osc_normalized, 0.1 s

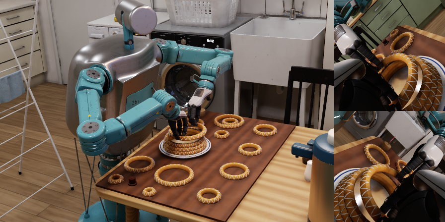R 404 -99 95, 1 8 -100, -3 100 8, 6, tips 15 38 124, 21 58 126, 4 59 126. L 402 40 96, 0 -7 -100, -1 100 -7, 6, tips 15 -41 123, 21 -61 125, 4 -62 125. Base. Camera 1237 -1490 881, -49 78 -39, 86 52 -5

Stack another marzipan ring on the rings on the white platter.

[-0.012, -0.005, -0.007, 0.000, 0.000, 0.000, 1.00, 0.000, 0.000, 0.000, 0.000, 0.000, 0.000, 0.000, 0.000, 0.000, -0.012, -0.005, -0.008, 0.000, 0.000, 0.000, 1.00, 0.000, 0.000, 0.000, 0.000, 0.000, 0.000, 0.000, 0.000, 0.000, 0.000, 0.000, 0.000]
